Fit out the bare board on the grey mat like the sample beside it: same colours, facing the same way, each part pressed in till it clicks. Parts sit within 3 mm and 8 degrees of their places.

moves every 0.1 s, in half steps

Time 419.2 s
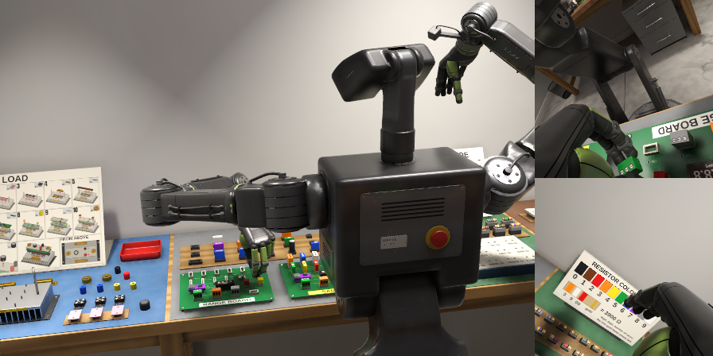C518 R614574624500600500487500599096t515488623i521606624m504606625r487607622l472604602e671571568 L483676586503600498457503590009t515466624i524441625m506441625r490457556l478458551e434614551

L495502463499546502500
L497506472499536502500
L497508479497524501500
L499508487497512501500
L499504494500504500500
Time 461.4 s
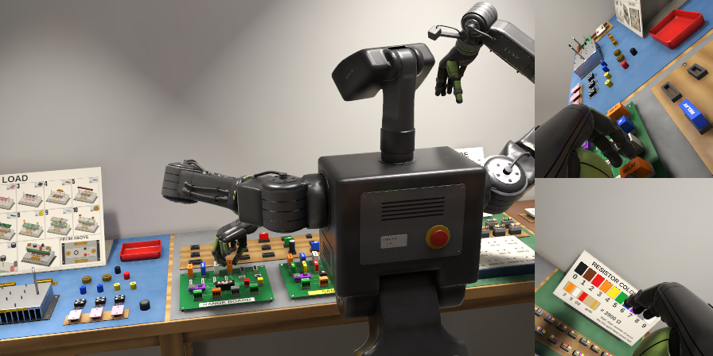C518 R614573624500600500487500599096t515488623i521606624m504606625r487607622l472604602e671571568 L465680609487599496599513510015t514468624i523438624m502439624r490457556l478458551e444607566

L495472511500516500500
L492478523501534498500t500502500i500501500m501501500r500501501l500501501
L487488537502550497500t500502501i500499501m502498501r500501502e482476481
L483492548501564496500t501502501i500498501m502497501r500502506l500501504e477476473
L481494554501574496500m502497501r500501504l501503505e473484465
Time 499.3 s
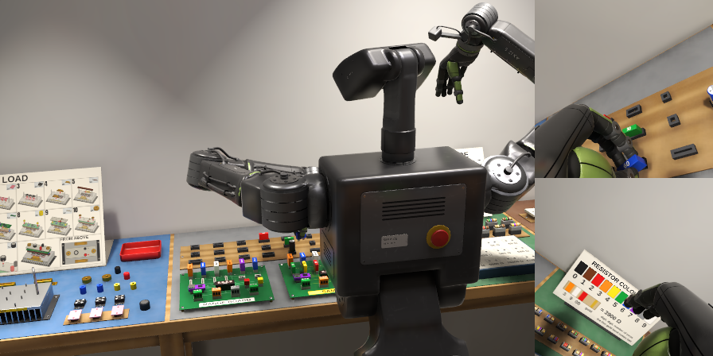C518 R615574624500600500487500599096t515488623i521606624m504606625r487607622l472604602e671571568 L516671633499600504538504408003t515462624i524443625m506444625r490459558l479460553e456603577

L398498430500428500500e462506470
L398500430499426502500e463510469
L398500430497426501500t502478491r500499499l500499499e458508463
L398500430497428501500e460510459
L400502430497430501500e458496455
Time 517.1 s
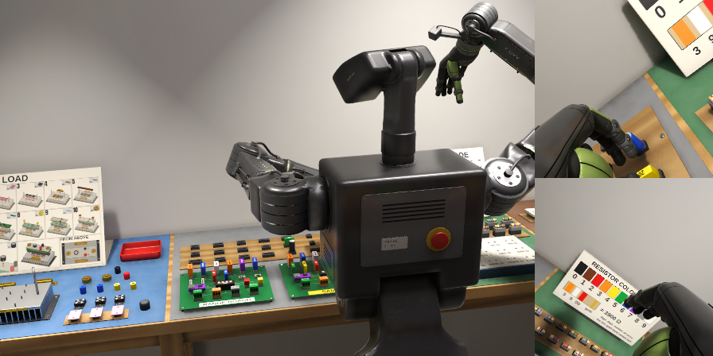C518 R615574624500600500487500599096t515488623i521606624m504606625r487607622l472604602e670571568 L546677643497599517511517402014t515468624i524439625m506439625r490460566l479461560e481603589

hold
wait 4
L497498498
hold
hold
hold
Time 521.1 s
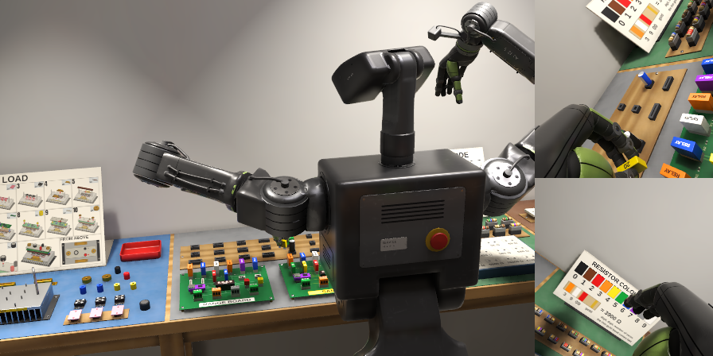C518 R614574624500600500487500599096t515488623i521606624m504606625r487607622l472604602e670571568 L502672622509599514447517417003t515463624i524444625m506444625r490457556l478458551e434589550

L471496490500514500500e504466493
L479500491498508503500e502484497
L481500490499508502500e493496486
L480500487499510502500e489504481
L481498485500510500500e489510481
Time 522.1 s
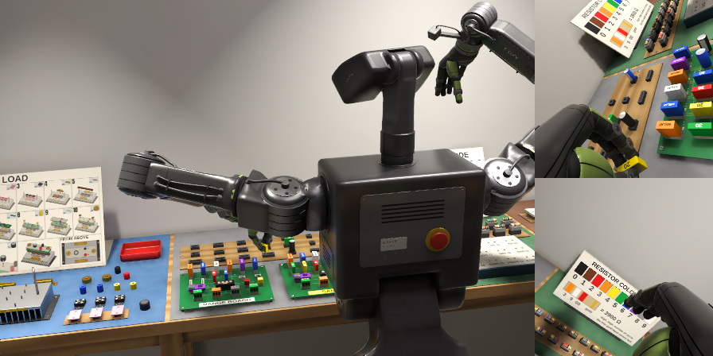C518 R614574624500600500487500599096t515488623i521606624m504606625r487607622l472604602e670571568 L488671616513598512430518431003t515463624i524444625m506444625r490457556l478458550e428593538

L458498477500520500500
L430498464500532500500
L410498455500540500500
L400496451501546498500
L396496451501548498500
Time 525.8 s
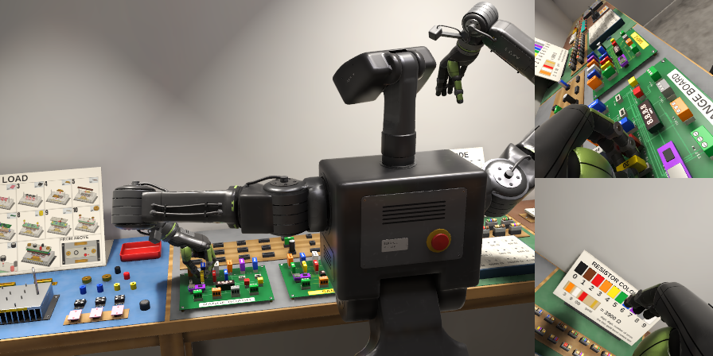C518 R615573624500600500487500599096t515488623i521606624m504606625r487607622l472604602e670571568 L447682596512599502402512484002t515462624i526445625m506444625r490457556l478458550e425606528

L497528493
hold
L497522493
hold
hold
L499512494t502482493i497508497m500509496
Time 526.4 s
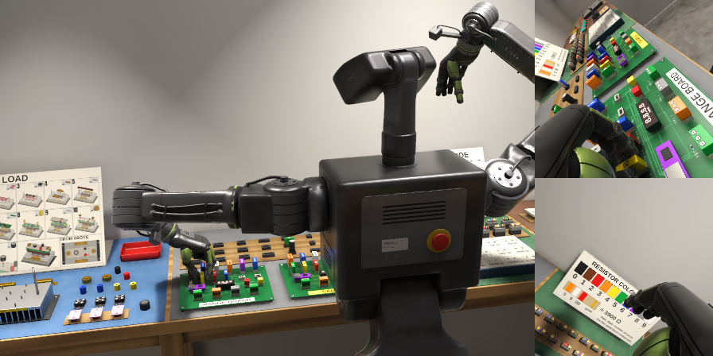C518 R615573624500600500487500599096t515488623i521606624m504606625r487607622l472604602e670571568 L447683596512599502402512484002t515462623i526445625m506444625r490457556l478458550e425607528

L501504496499502502500t500499500i500501500m500501500
L501498498t500502500i500498500m500498500
L501494498t500504500i501496500m499496500
L502492497
L504486498501500498500
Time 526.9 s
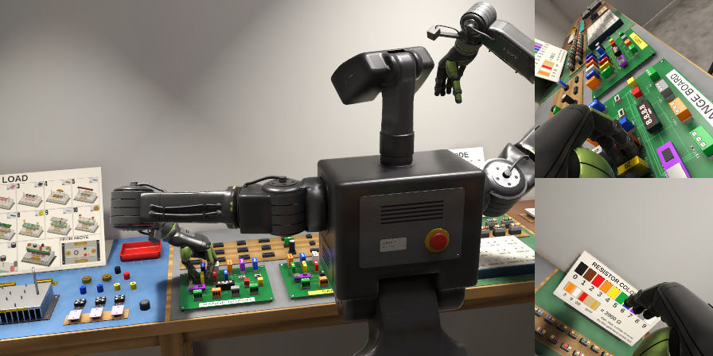C518 R614573624500600500487500599096t515488623i521606624m504606625r487607622l472604602e670571568 L447682596512599502402512485011t515466624i526441625m505440625r490457556l478458550e424606528

L506474502500498500500
L512464508500492500500i499499500m501499500r500502504l500502504
L533468526500476500500i498499500l500501503e497486493
L557478547501460503500t500501500i498499500r500502507l501502506e498486503
L577488568499448504500r500500504l501501503
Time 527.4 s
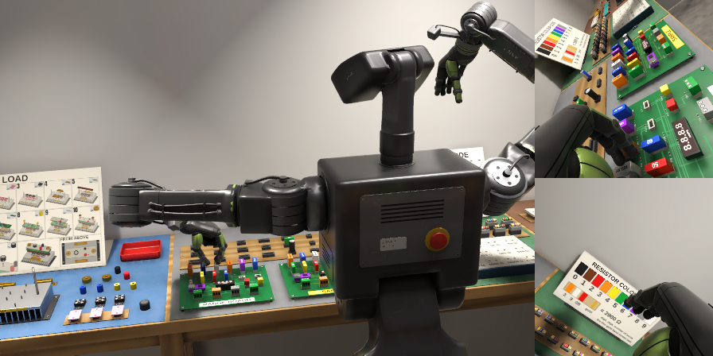C518 R614573624500600500487500599096t515488623i521606624m504606625r487607622l472604602e670571568 L456675604510599504408511463013t515467624i524439625m506439625r490459562l478460556e424604526

L586496576498440503500r500500502
L582498571499442502500r500500502l500500502
Re499500502 L574498563501448503500e513470549
L565496555501454503500r500500502e521452562
L552496544501464503500r500500502l500500502e526452563
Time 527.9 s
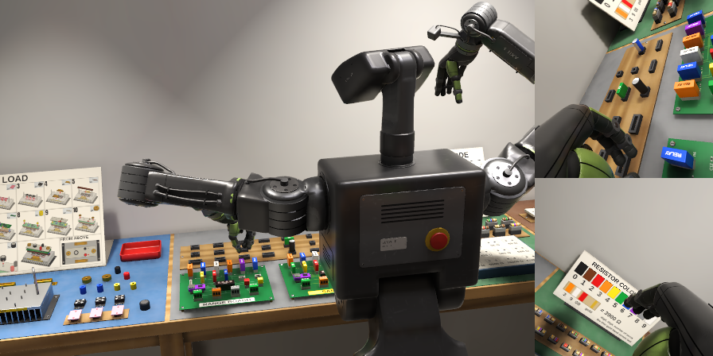C518 R614574624500600500487500599096t515488623i521606624m504606625r487607622l472604602e670571568 L476675622505600506435508424013t515468624i524439625m506439625r490459564l478461558e427597538

L542498535500470500500
L535498530500474500500r500501501e530460553
L533496529500474500500l501500500e530468549
L535498530500474500500e525492543
L545498537499468502500e520526542
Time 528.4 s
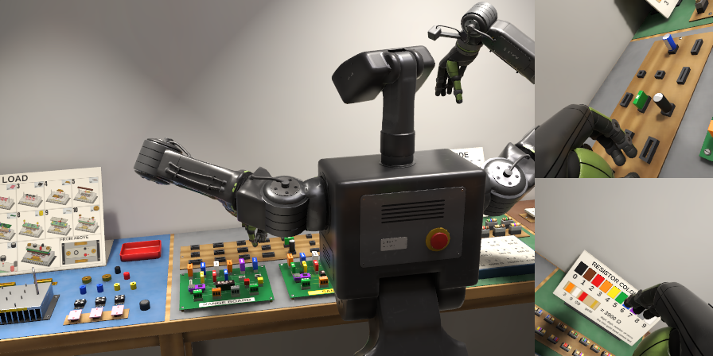C518 R614574624500600500487500599096t515488623i521606624m504606625r487607622l472604602e670571568 L485675630504600506453507412013t515468624i524439625m506439625r490460566l479461559e435589552

L559496553499456502500e524558551
L565496562500448500500e540560567
L565496565500448500500e558538576
L564496559500452500500e569518577
L555500548500460500500
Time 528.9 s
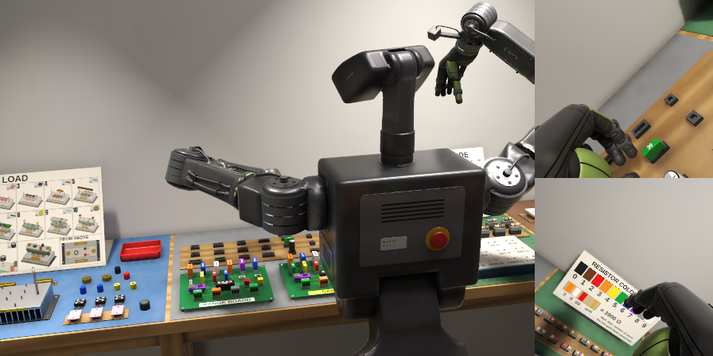C518 R614574624500600500487500599096t515488623i521606624m504606625r487607622l472604602e670571568 L504675647500600505498505400013t515468624i524439625m506439625r490460566l479461559e447599569

L542502535500468500500
L527506520500480500500
L512510510500490500500
L502506504
hold
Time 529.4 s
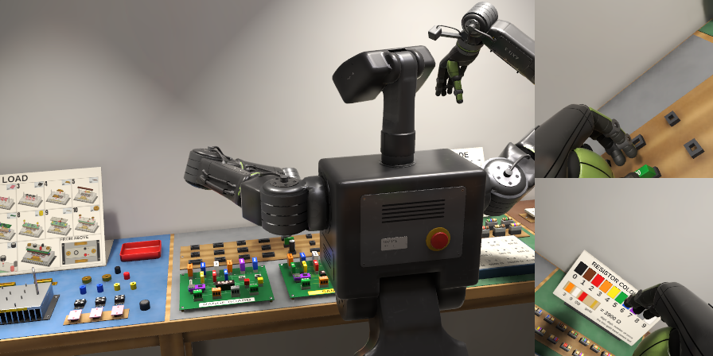C518 R614574624500600500487500599096t515488623i521606624m504606625r487607622l472604602e670571568 L509677652499600504511504401013t515468624i524439625m506439625r490460566l479461559e457602577

hold
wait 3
L498498496
L495498497
hold
hold
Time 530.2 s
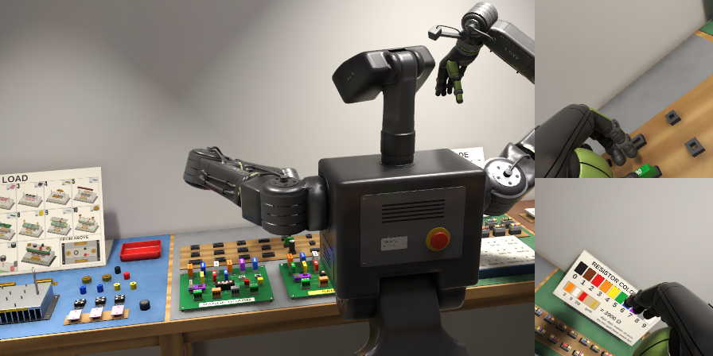C518 R614574624500600500487500599096t515488623i521606624m504606625r487607622l472604602e670571568 L508677652499600504511504401013t515468624i524439625m506439625r490460566l479461559e456602577

L499500497
L499508497
L499518494500498500500
L498522496
L499522497
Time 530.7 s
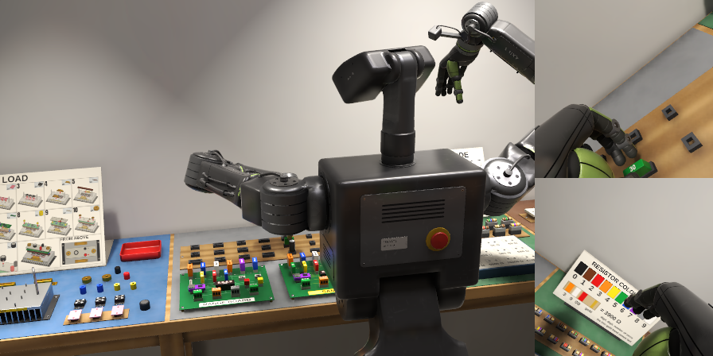C518 R614574624500600500487500599096t515488623i521606624m504606625r487607622l472604602e670571568 L508681651499600504512504401013t515468624i524439625m506439625r490460566l479461559e457604577

L499518497
L499512497
hold
hold
hold
Lt500497500i500504500m500504500
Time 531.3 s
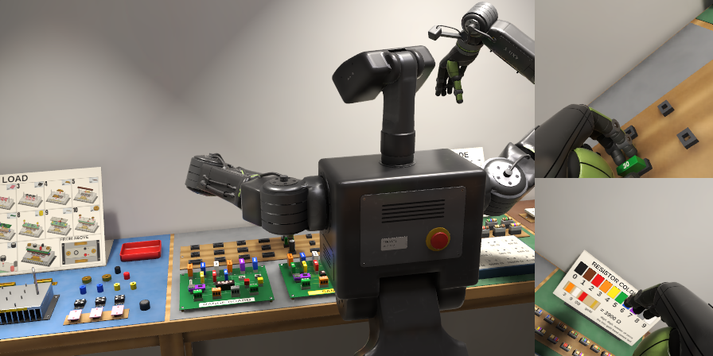C518 R614574624500600500487500599096t515488623i521606624m504606625r487607622l472604602e670571568 L508684651499600504512504401013t515468624i524439625m506439625r490460566l479461559e457606578

hold
Li499505500m500505500
Lt500497500i499505500m500505500
Lt500502500i500505500m500502500
Lt501493498i499503499m500503498r500500499
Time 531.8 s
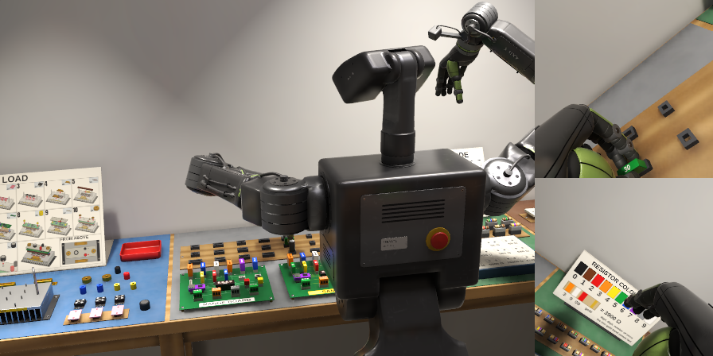C518 R614574624500600500487500599096t515488623i521606624m504606625r487607622l472604602e670571568 L508684651499600504512504401007t515467624i524445626m506445625r490460566l479461559e457606578

Lt502483494i498506497m499506496r500500497l500500498
Lt503475490i498509495m499509495
L499492497t502478491r500500497l501500497
L499482497i498511495m500510495r500500497
L496466495r500500497l501499498e496476499
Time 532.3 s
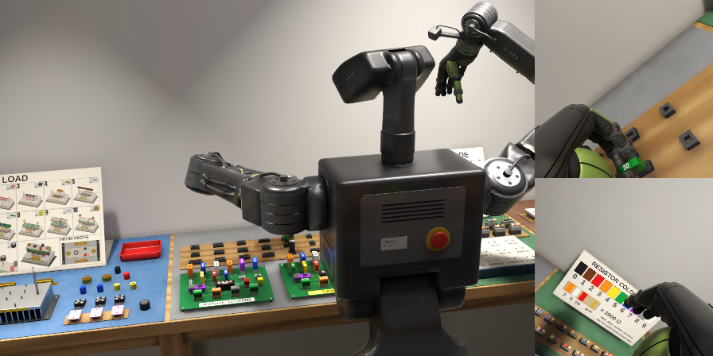C518 R614574624500600500487500599096t515488623i521606624m504606625r487607622l472604602e670571568 L508681651499600504512504401003t515463623i524445625m506444625r490460561l479461556e457606577

L493448493500496500500i497511496r500500497l500500498e493468496
L474446478500484500500e479468484
L446458455501464498500r500499497l500500498e467476474
L420478433498448499500e454486460
L404490420498438499500e454496458
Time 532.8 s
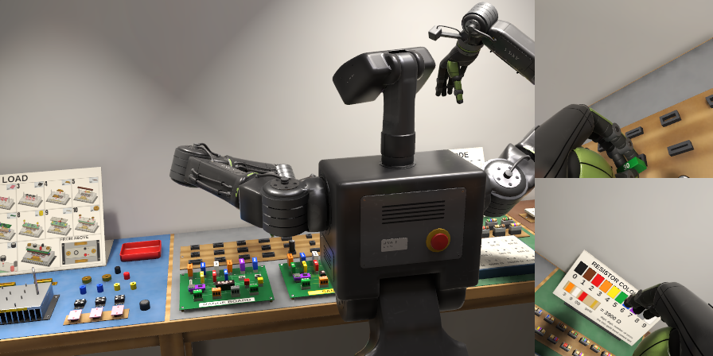C518 R615574624500600500487500599096t515488623i521606624m504606625r487607622l472604602e670571568 L495672640499600504541504409003t515463623i523445625m507445625r491459558l479460553e449598571

L399498414500434500500r499499499l500499498e455502456
L396496415500432500500e455502451
L397502413498430499500e458506448
L397502413498430499500r500499499l500499499e462504449
L397498413497432501500
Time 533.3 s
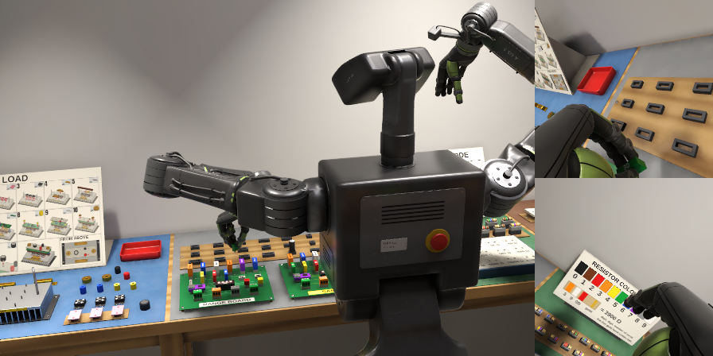C518 R614573624500600500487500599096t515488623i521606624m504606625r487607622l472604602e670571568 L467671617498600502588503452003t515463623i523445625m507445625r490458556l478459551e437599557

L397498413497432501500
L404504417497434501500
L412502426497440501500
L426506437500452500500
L444516451500462500500
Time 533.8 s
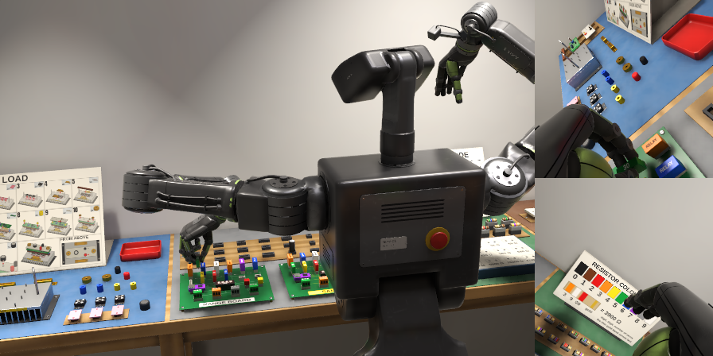C518 R614573624500600500487500599096t515488623i521606624m504606625r487607622l472604602e670571568 L443673598498600500600502504003t515463623i523445625m507445625r490458556l478458551e428602540

L462522467499474502500
L482524483499488502500e497504498
L494516494500496500500e501500503
Le501500503
L501500498
hold
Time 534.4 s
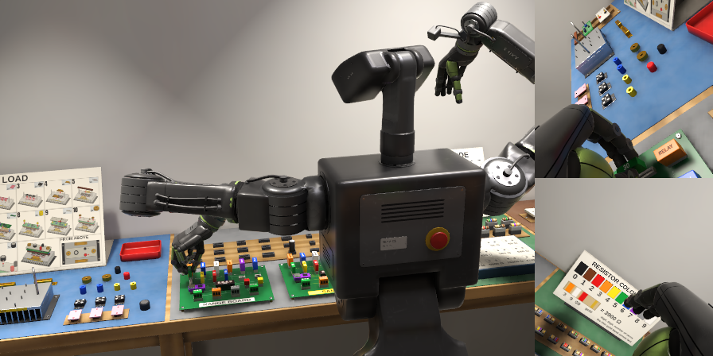C518 R614574624500600500487500599096t515488623i521606624m504606625r487607622l472604602e670571568 L439677595497600499599503513003t515463623i523445625m507445625r490458556l478458551e427603538

hold
hold
hold
L503496499
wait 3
L501506496500498500500
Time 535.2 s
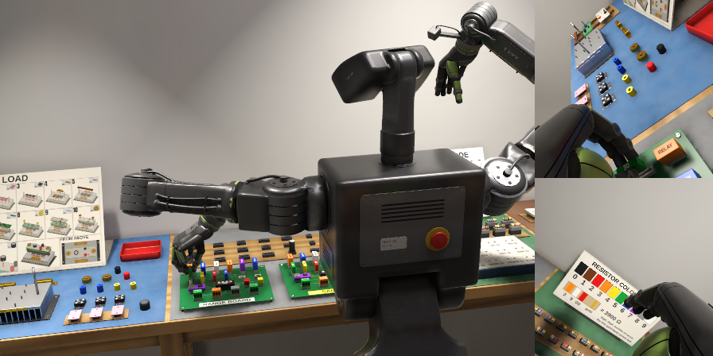C518 R614573624500600500487500599096t515488623i521606624m504606625r487607622l472604602e670571568 L440677595497600499599503513003t515463623i523445625m507445625r490458556l478458551e427603538

L499514494
L499514497
L501510498
L501508498
L499508497
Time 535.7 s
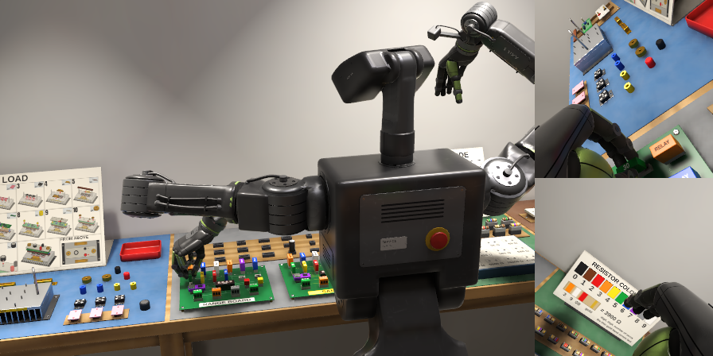C518 R614573624500600500487500599096t515488623i521606624m504606625r487607622l472604602e670571568 L439680595497600499599503514003t515463623i523445625m507445625r490458556l478458551e428604539

L501512496
L501516496
L501514496498500499500
L501514496
hold
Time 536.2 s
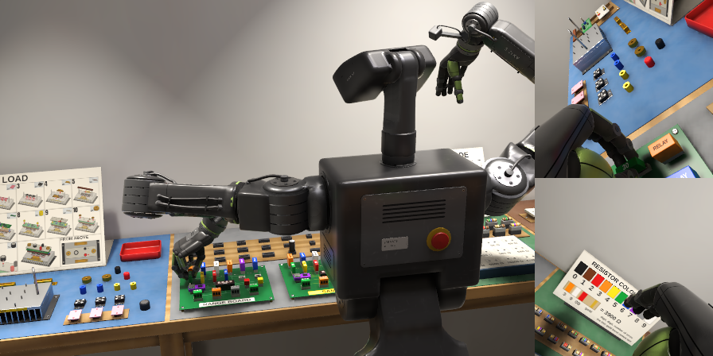C518 R615574624500600500487500599096t515488623i521606624m504606625r487607622l472604602e670571568 L439681595497600500599503514003t515463623i523445625m507445624r490458556l478458551e428605539

hold
Lt504471486i497515493m498515492r500499500
L501516496t505468484i497517492m498516491
L502520494m500516492
L500522493497498498500i495515493m501515493
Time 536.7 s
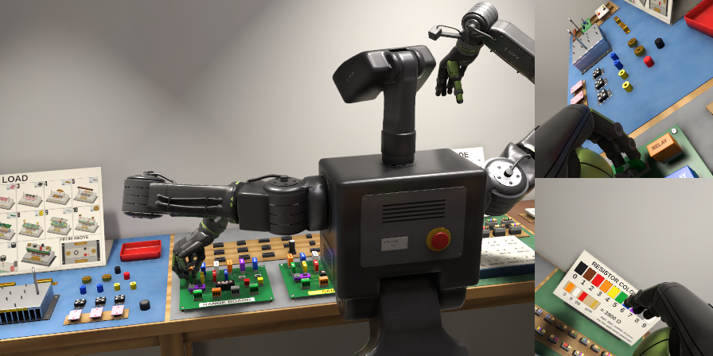C518 R615574624500600500487500599096t515488623i521606624m504606625r487607622l472604602e670571568 L440682595497600500599503514002t515464623i527447624m505446623r490457556l478458551e428605540

L499522494t504466482m500515492
L500524493
L499524490t506466483i498516493
L498524492
hold
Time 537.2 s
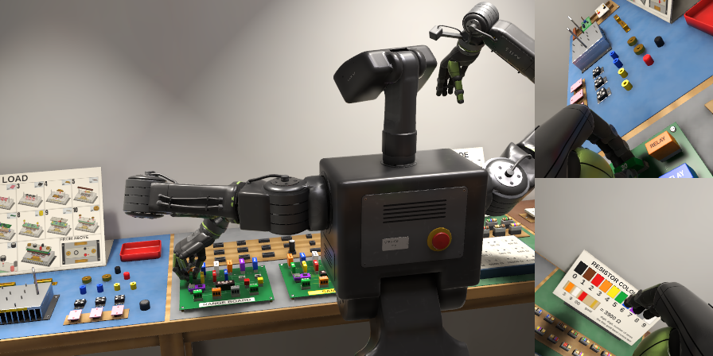C518 R615574624500600500487500599096t515488623i521606624m504606625r487607622l472604602e670571568 L440682595497600499599503514003t514463623i518445625m505445624r490457556l478458551e428605540

hold
hold
L496520492498496499500
L494516491498492499500
L493516493498502499500
L493518493498512499500
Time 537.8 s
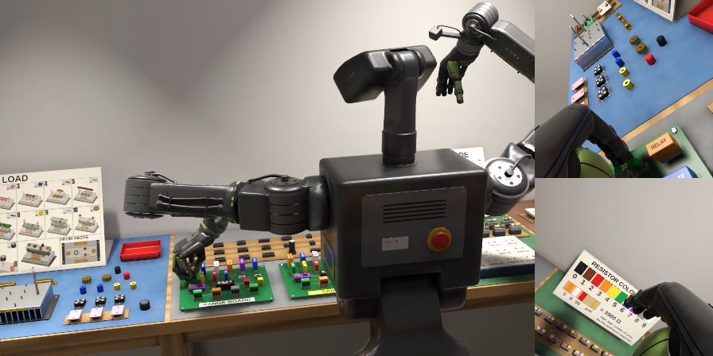C518 R615574624500600500487500599096t515488623i521606624m504606625r487607622l472604602e670571569 L440682595497600499599503515003t514463623i518445625m505445624r490457556l478458551e428605540

L496520492498506499500
L496522492497496501500
L496524492496494499500
L496526492
hold
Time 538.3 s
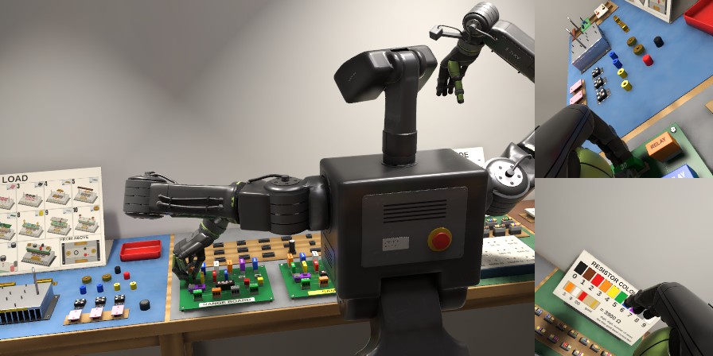C518 R615573624500600500487500599096t515488623i521606624m504606625r487607622l472604602e670571568 L440682595497600499599503514002t514462623i518445625m505445624r490457556l478458551e428605540

L496528492
hold
L496522492
hold
hold
L496512492498498499500t502483493i502510496m500508496
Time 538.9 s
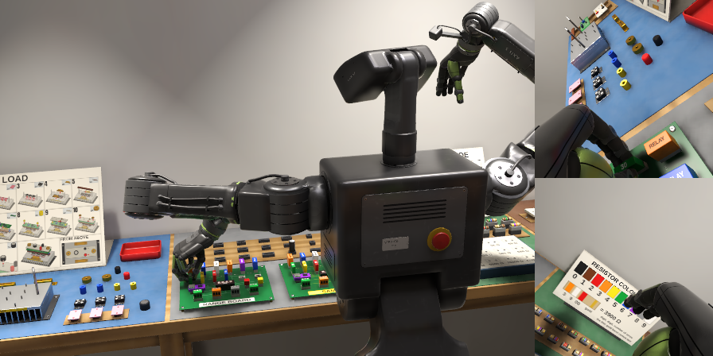C518 R615574624500600500487500599096t515488623i521606624m504606625r487607622l472604602e670571569 L439683595497600499599503513002t514462623i518445625m505445624r490457556l478458551e428606540

L497502493500498500500t500501500i500501500m500501500e501494503
L496498495t500502500i499498500m500498500
L498494496t500502500i498497500m500497500
L501490496m500498500
L501486496
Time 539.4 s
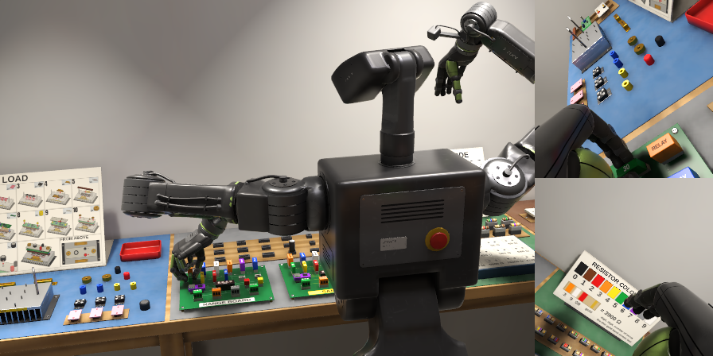C518 R614573624500600500487500599096t515488623i521606624m504606625r487607622l472604602e670571568 L439682594497600499599503514010t514467623i517442625m504442624r490457556l478458551e428604539

L503474499500502500500i501499500r500500501l500500501
L509462504500504500500
L536464519500514500500m500499500r500501502l500501501
L562472536502526501500t500501501i502498501m501498501r500502504l500501501
L585484549502538501500i504498501m501498501r500500504l501502503e525490557
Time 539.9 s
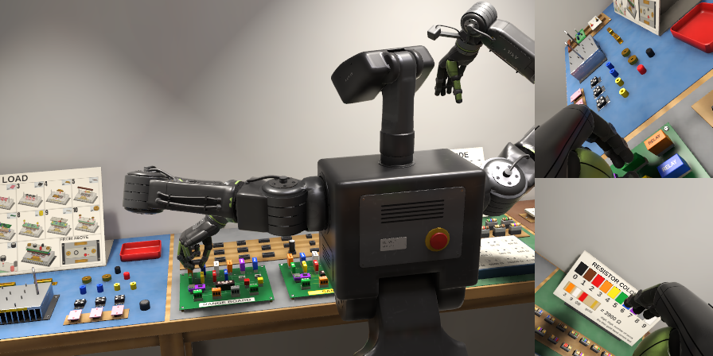C518 R614573624500600500487500599096t515488623i521606624m504606625r487607622l472604602e670571568 L446675599497600499600503503010t514466623i518441625m505441624r490458559l478459552e429602543

L600492559500544500500i503498500m501498501r500500504l501501506e537492575
L606496560500546500500i503499500r500500503l501501505e543496576
L608498562500546500500i502499500m501499500l500500504e549498575
L606500560500546500500r500500502e550502569
L606496560501546498500t501500500e554498564
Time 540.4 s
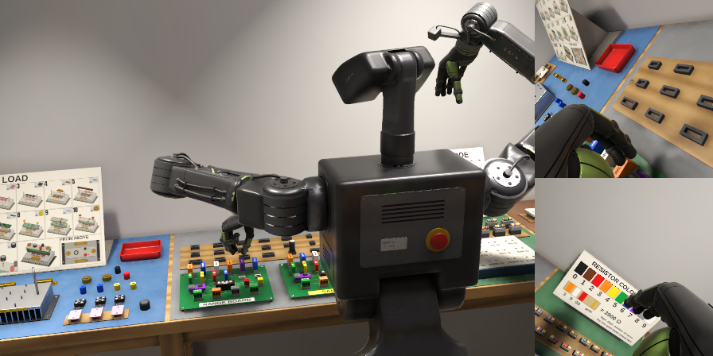C518 R614574624500600500487500599096t515488623i521606624m504606625r487607622l472604602e670571568 L475674616497600500592503461013t514467624i523439625m506439625r490459564l478461559e441601563

L606498560501548498500r500500502e557496562
L605496562502548501500r500501501l501500501e561496557
L605500562502546501500e561500552
L605502559500546500500r500501501e563506546
Re500494500 L604494561501546498500e562498541
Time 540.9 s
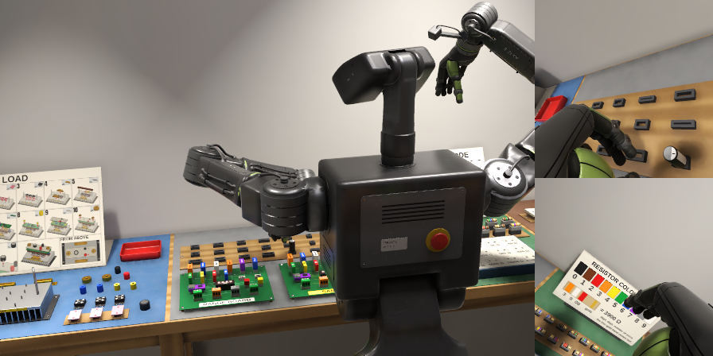C518 R614573624500600500487500599096t515488623i521606624m504606625r487607622l472604602e670571568 L505674633497600502566504425013t515467624i523439626m506439625r490459566l479461560e458600578

L601500557501546498500e564502537
L602496560502546497500
L597500557501544498500
L587496553501540498500
L574498544501534498500e553508521
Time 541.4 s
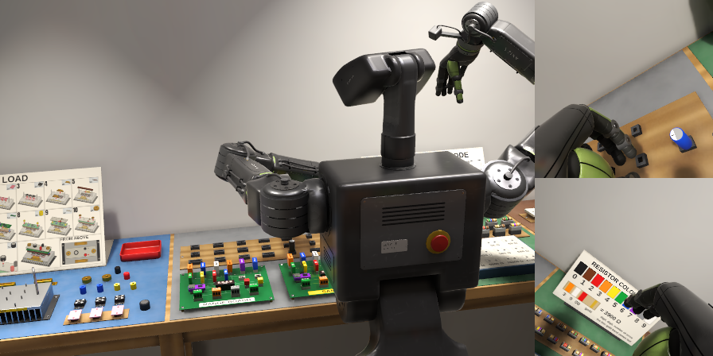C518 R615573624500600500487500599096t515488623i521606624m504606625r487607622l472604602e670571568 L532674649498600503529503404013t515467624i523439626m506439625r490460566l479461560e475602587

L559498534501526498500e545504515
L545498527503520499500e537506510
L528502516501514498500e522506507
L515498510501510498500e516502505
L505498503e508502503
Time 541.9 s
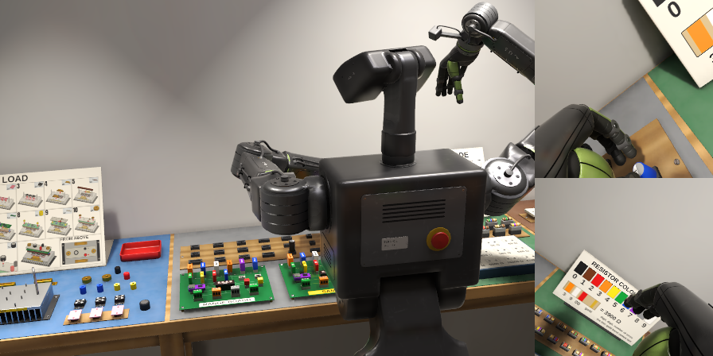C518 R615574624500600500487500599096t515488623i521606624m504606625r487607622l472604602e670571568 L544674656499600503511503401013t515467624i523439626m506439625r490460566l479461560e484603590

Le506506502
hold
hold
hold
hold
L495498497
